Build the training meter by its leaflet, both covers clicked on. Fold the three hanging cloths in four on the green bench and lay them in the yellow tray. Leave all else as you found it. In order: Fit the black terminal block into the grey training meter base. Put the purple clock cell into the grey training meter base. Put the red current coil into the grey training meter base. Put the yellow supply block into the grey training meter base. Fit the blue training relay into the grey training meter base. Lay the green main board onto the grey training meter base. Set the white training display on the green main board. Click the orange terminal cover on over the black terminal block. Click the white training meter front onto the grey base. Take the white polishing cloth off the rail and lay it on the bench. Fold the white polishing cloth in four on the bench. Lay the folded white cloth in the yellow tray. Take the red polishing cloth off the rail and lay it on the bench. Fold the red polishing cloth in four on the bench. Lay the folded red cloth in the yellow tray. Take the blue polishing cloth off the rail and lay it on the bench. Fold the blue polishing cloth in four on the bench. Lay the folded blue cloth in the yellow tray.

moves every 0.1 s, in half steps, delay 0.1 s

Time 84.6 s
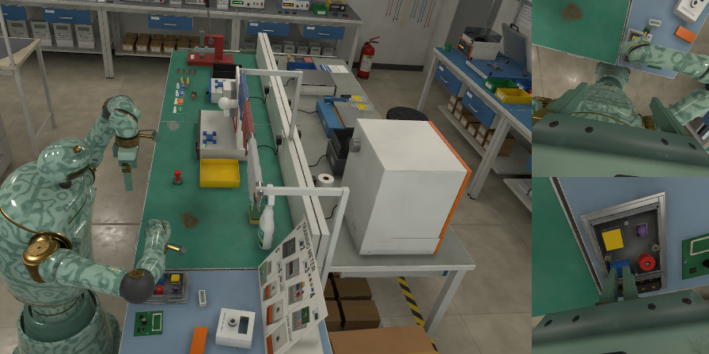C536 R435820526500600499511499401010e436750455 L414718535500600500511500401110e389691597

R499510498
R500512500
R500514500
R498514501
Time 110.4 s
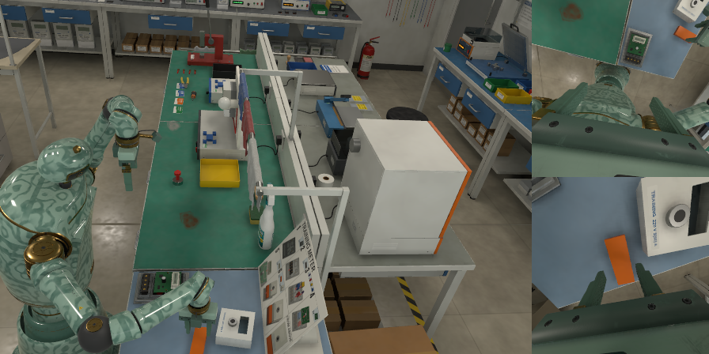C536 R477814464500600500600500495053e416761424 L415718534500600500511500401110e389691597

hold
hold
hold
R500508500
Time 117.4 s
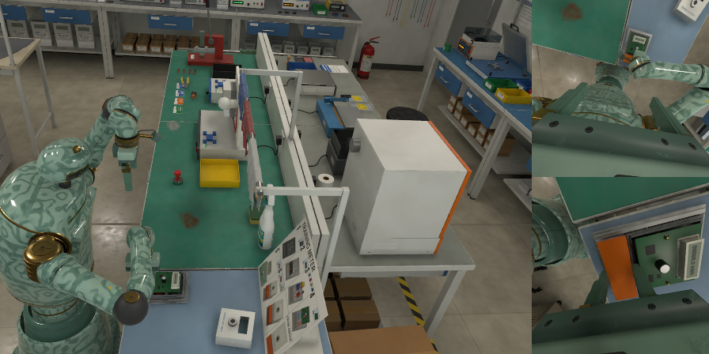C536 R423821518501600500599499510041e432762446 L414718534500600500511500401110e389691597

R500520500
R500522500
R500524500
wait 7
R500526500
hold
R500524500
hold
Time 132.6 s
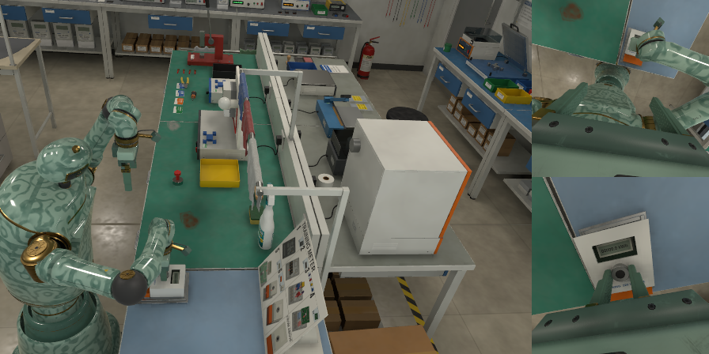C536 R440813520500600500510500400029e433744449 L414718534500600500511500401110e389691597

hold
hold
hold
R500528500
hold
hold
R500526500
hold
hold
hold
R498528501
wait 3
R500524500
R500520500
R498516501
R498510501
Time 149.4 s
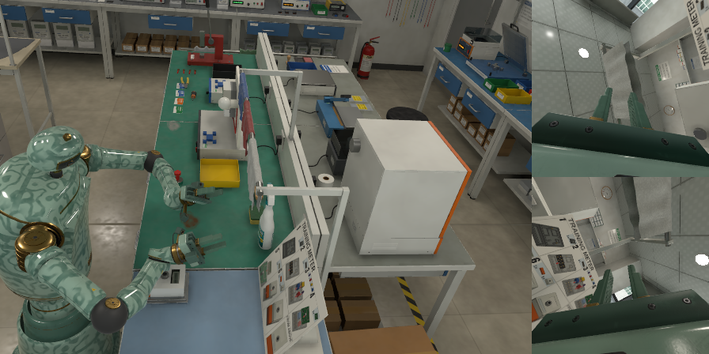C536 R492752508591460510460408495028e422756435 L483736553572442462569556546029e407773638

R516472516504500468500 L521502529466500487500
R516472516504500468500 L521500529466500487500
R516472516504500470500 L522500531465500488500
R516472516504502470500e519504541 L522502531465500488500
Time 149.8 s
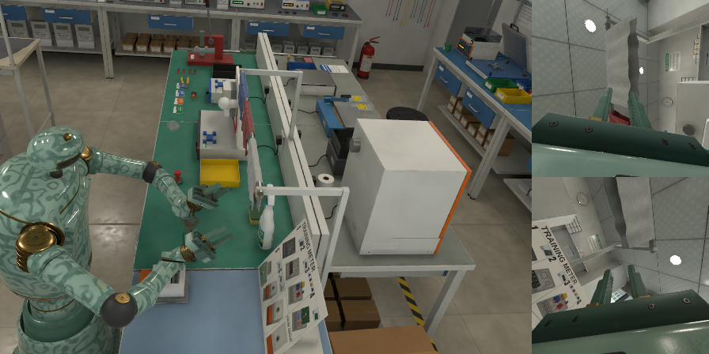C536 R495746512580440509440420493028e426759442 L488737560566428478574559531029e408781630

R513474515504502470500 L522502531465500488500
R514474517502500469500 L522502531465500488500
R512478514503500473500 L519504526470500489500
R507484510502500482500 L514502520477500492500
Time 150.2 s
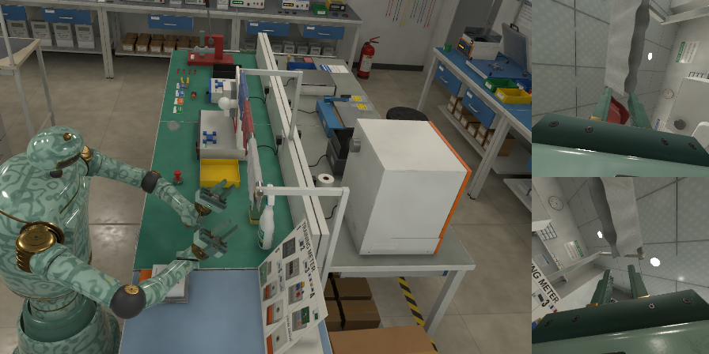C536 R499740516562422507423437491028e430761453 L493738567559419500580558514029e409786618

R502490506500500490500 L508500511
L501498504494500499500
hold
hold
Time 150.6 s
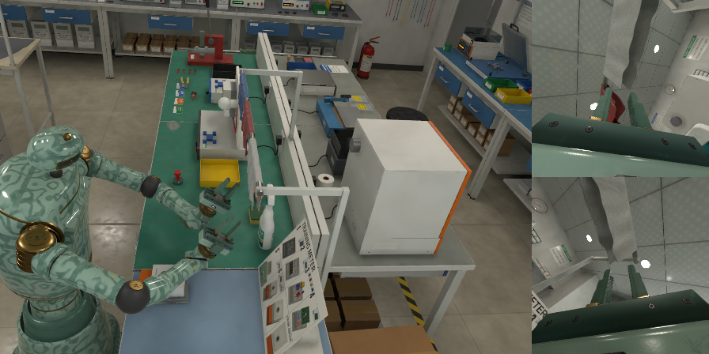C536 R500739517557418507419443491028e431762455 L495738569557418506582557509029e410787615

R500498500 L500498500
R504492502 L503494500
R510488503502500499500 L507488503
R515484504 L512482504
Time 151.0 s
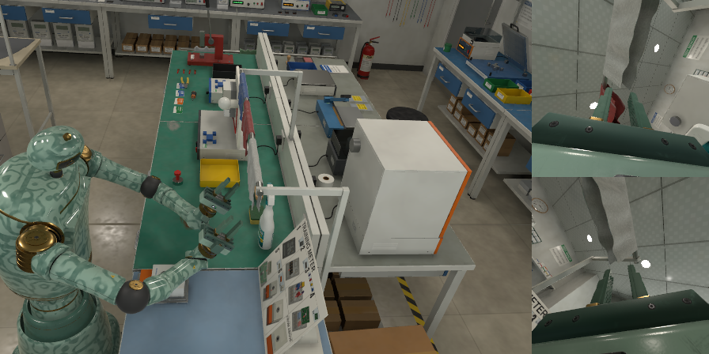C536 R501738517557418507419442491028e431761456 L495738569557418506582557509029e410787615

R518480504 L516478506
R519478506 L518478504
R519478506 L518478504
R521478505 L518476504
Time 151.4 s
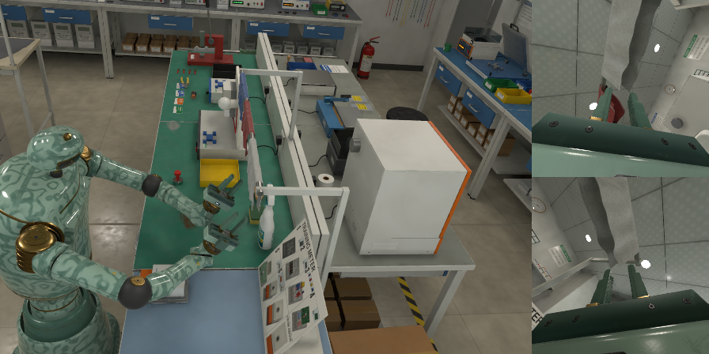C536 R504735518557418506418443491028e432760458 L498734570557418506582557509029e412784614

R521476505 L516478506
R519478506 L516478506
R518476504e506480513 L516476506
R515474504 L515474504
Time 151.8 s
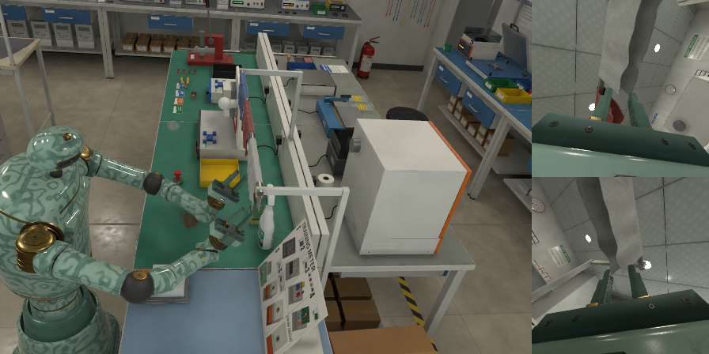C536 R510730519557418506418443491028e434756462 L503729571557418506582557509029e414779612

R511472505 L511472502e510476500
R506470501 L506470501
R503468500 L503468500
R504468499 L504470499
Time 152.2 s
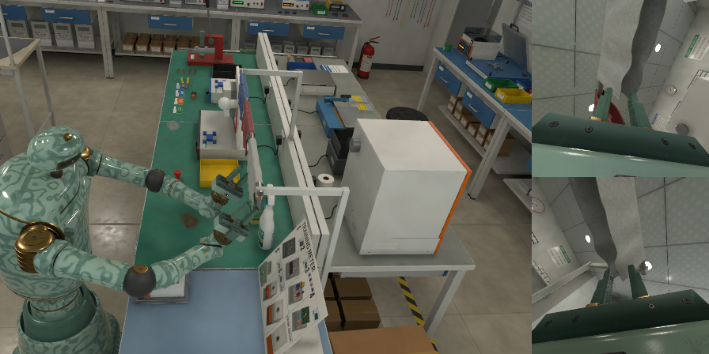C536 R512724520557418506418443491028e434752463 L505723572557418506582557509029e416775612

R508472501 L508470501
R508478501 L508478501
R506484501 L506484501
R503492500 L503492500
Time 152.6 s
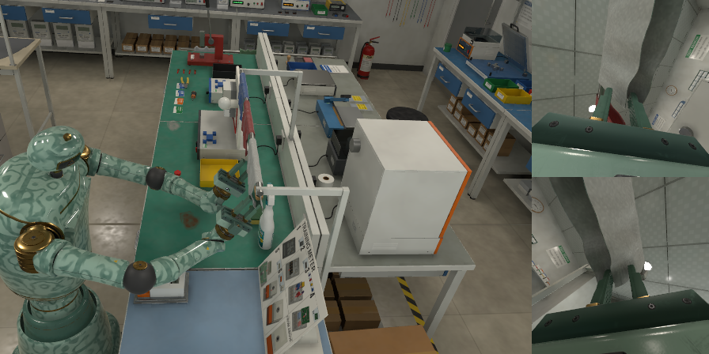C536 R514719520557418506418443491028e435750464 L507718572557418506582557509029e417772611

hold
hold
hold
R497498500
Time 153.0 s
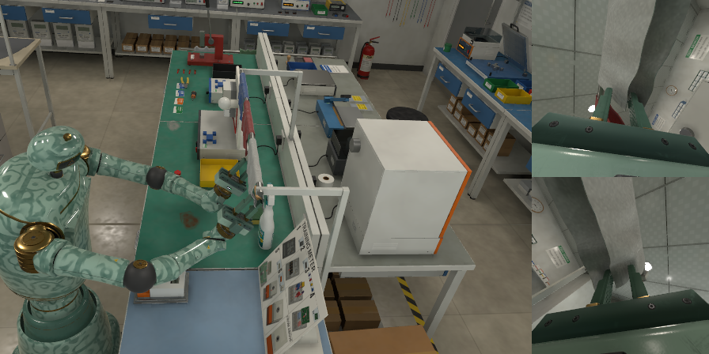C536 R514718520557418506418443491028e435750464 L507718572557418506582557509029e417772611

hold
hold
hold
hold
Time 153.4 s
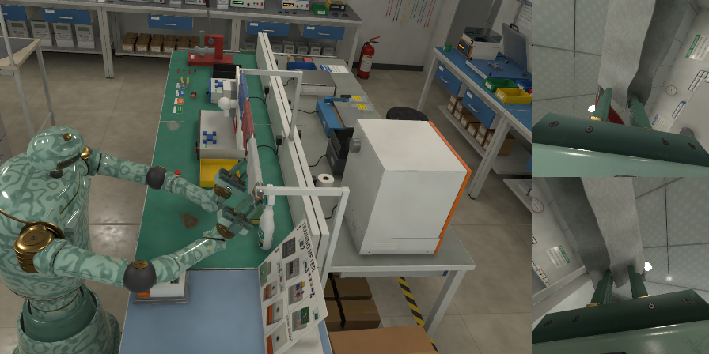C536 R514718520557418506418443491028e435750464 L507718572557418506582557509029e417772611

hold
R498498501500500500490 L497498500500500500471
R498498501500500500490
R497498500500500500491
R497500500500500500491
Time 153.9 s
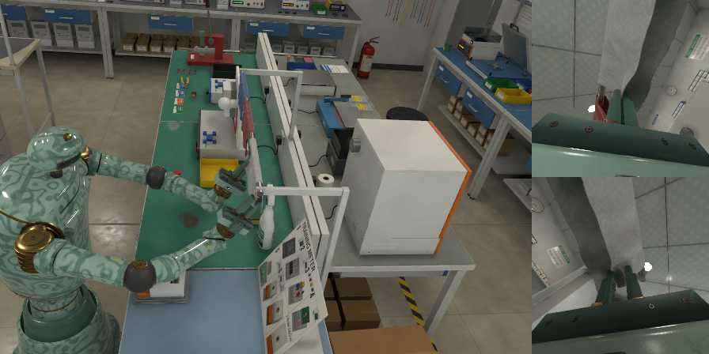C536 R514718520557418506419443491010e435750464 L507718572557418506582557509002e417772611

R499500498500500500495
R500498500500500500495
R498498501
hold
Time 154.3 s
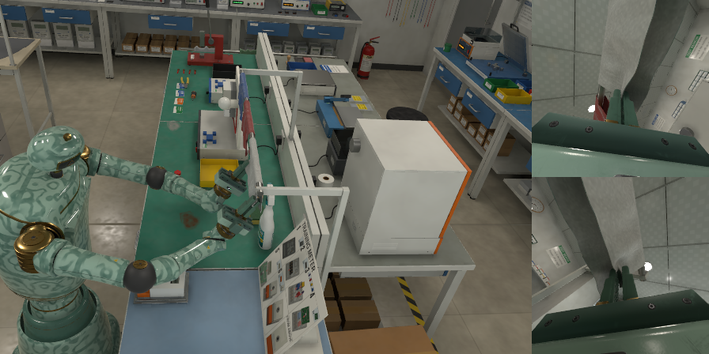C536 R514718520557418506419443491009e435750464 L507718572557418506581557509002e417772611

hold
hold
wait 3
R489486498498500501500 L490488500501500502500
R478472496500500503500 L479474498500500503500
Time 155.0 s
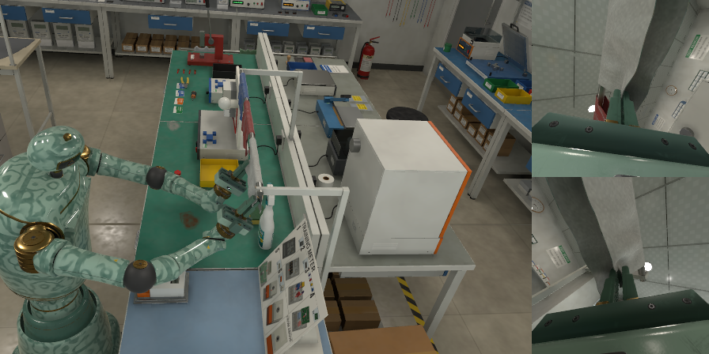C536 R514718520557418506419442491009e435749463 L507717572557418506581558509002e417772612

R464458494499500506500e492468464 L466458497499500506500
R457450494499500506500e488462459 L460450496500500507500
R455446495499500508500e485462459 L459446497500500507500
R455444495499500508500e486462466 L460446496500500507500
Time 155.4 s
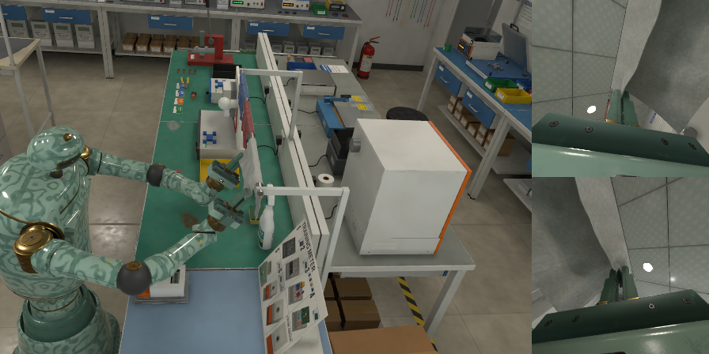C536 R507710519561421506421439491009e433744458 L501709572561421506579561509002e416772616

R458442496499500508500 L460442496499500508500
R459442495498498511500 L462442498498500511500
R463442497498498514500 L464442498498500514500
R463440497498500514500 L466440497499500516500
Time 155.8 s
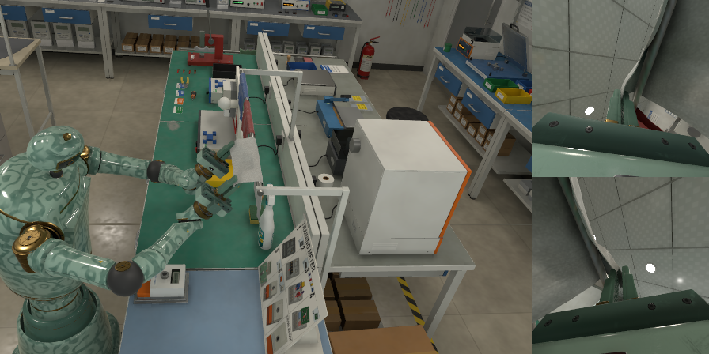C536 R499698518567426508427433491009e430737450 L493698571567426507574567508002e416770619

R464438498499500516500 L466440497499500516500e510468503
R466440497499500516500e481454484 L466440497499500516500e510462500
R466442497497500517500 L467440499497498517500
R466440497497500517500 L466440497497500517500
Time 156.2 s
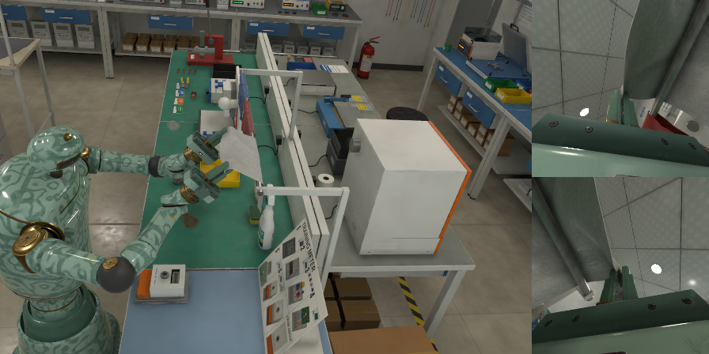C536 R491684518576436508436424493009e425726445 L486684571576435508564576507002e418762619

R466440497499500516500 L467440499498500518500
R467440499499500516500 L467440499500500517500
R467440499497500517500e477454495 L467440499499500516500
R466440497497500517500e472446498 L466440500497500517500
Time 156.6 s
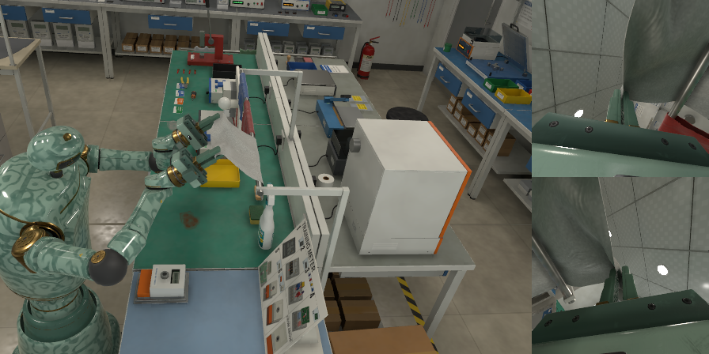C536 R485671517583445509446416494009e421717444 L479671570583445509555584506002e420753615

R463440497499500516500 L466440500497498517500
R464442498499500516500 L464440498497498517500
R466442497497500517500 L467440499497500517500e501438467
R468442496497500517500 L467442499499500516500
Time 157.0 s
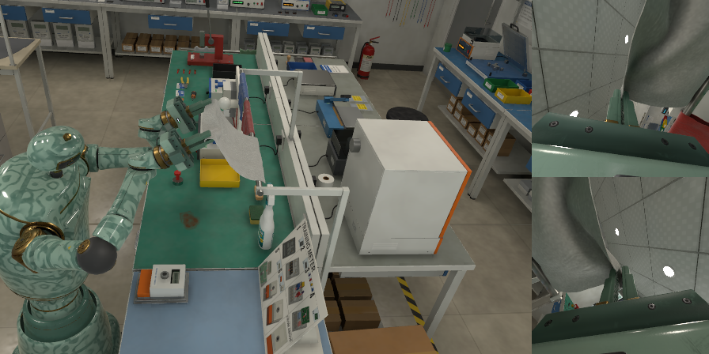C536 R479661517588454510455411495009e416710444 L473661570589455510545589505002e421745610

R472452498499500513500 L471452501498500511500
R480468499499500508500 L480466499499500508500
R492484499 L493484500
hold
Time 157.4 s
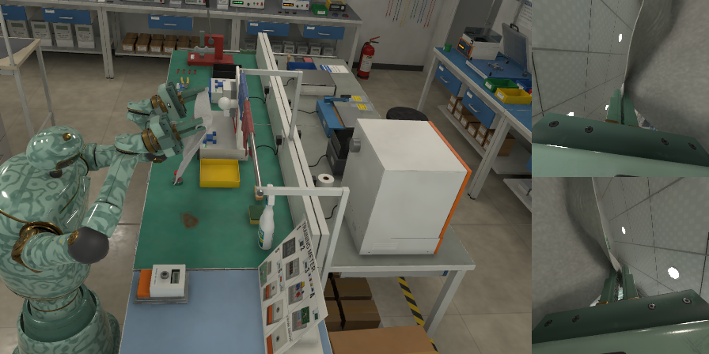C536 R474652516592462510463407496009e412702445 L468652570592462510538593504002e421734604

L498498501
hold
hold
hold
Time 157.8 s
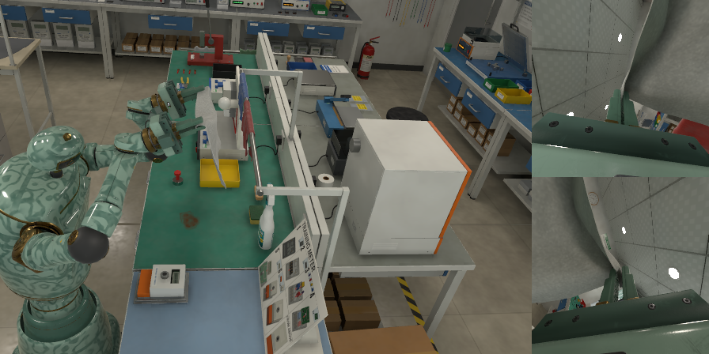C536 R474652516592462510462407496009e412702445 L468652570592462510538592504002e421734604

hold
hold
hold
hold
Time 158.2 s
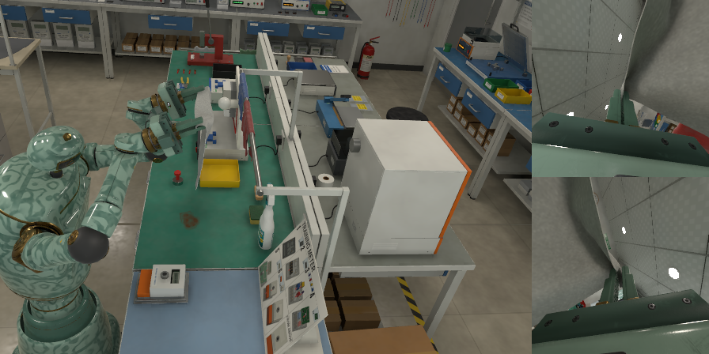C536 R474652516592462510462407496009e412702445 L468652570592462510538592504002e421734604

hold
hold
hold
hold
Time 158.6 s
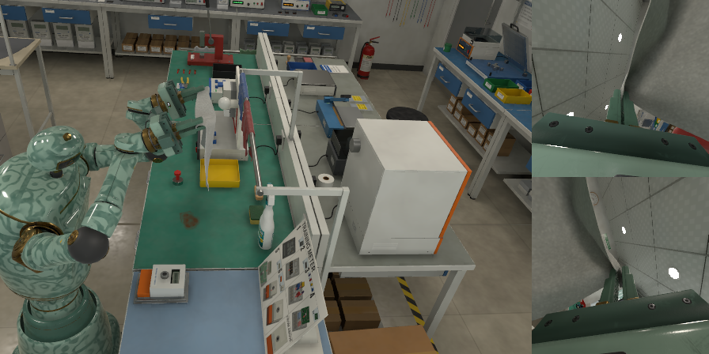C536 R474652516592462510462407496009e412702445 L468652570592462510538592504002e421734604

hold
hold
hold
hold
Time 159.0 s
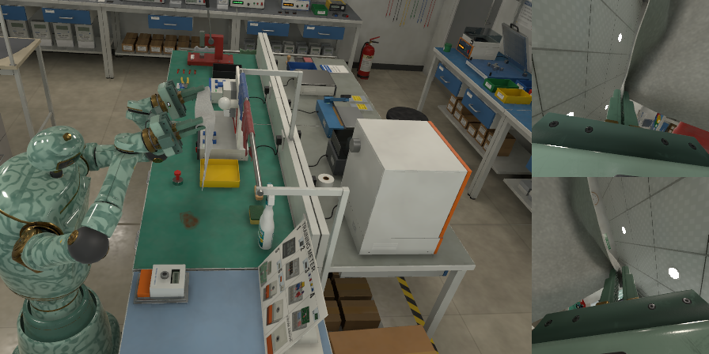C536 R474652516592462510462407496009e412702445 L468652570592462510538592504002e421734604

hold
hold
hold
hold
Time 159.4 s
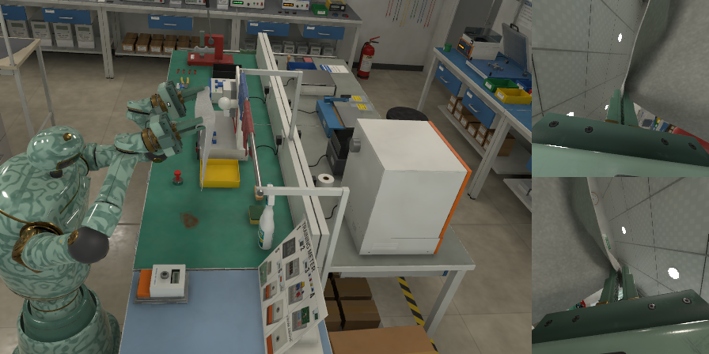C536 R474652516592462510462407496009e412702445 L468652570592462510538592504002e421734604

hold
hold
hold
hold
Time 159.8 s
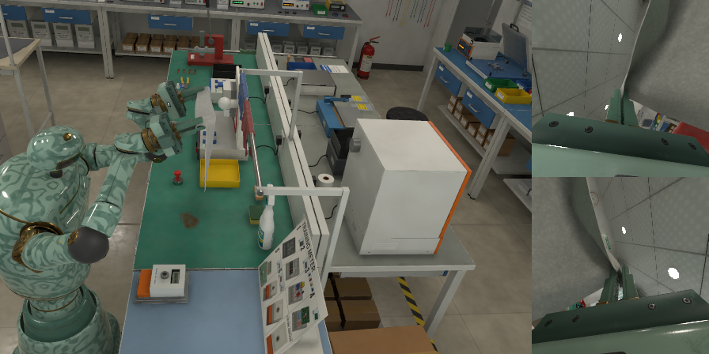C536 R474652516592462510462407496009e412702445 L468652570592462510538592504002e421734604

hold
hold
hold
hold
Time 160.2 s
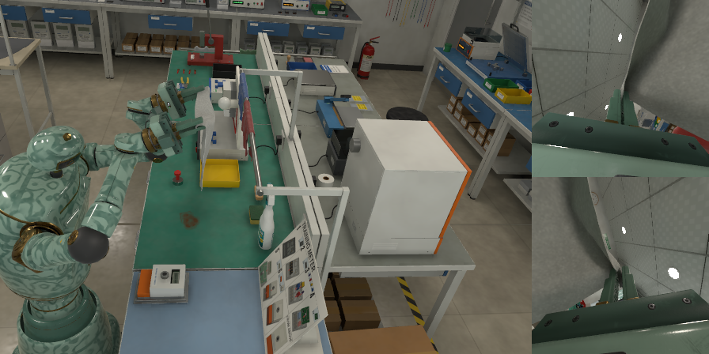C536 R474652516592462510462407496009e412702445 L468652570592462510538592504002e421734604

hold
hold
hold
hold
